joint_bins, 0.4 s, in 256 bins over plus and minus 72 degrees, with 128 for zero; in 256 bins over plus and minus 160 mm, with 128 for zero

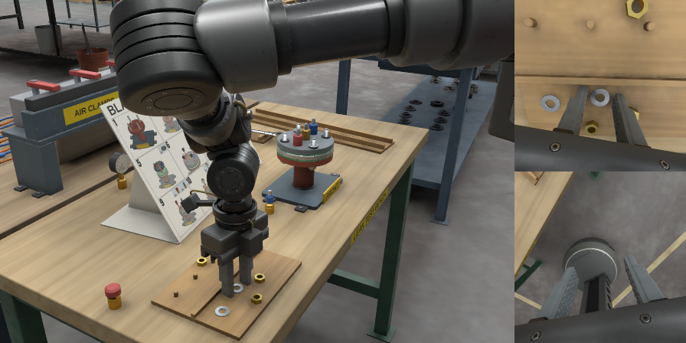R joints 130 48 -121 127 -75 21 0, 426 -329 318, 0 0 -100, -27 -96 0, 57. L joints 82 66 -121 113 -55 -17 -35, 360 443 20, 0 0 -100, 23 -97 0, 32. Torso joints 814. Base. Camera -201 807 541, 73 -53 -42, -59 -81 0

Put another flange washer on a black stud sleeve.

128 128 128 128 128 128 128 133 128 128 128 128 128 128 129 65 128 128 128 128
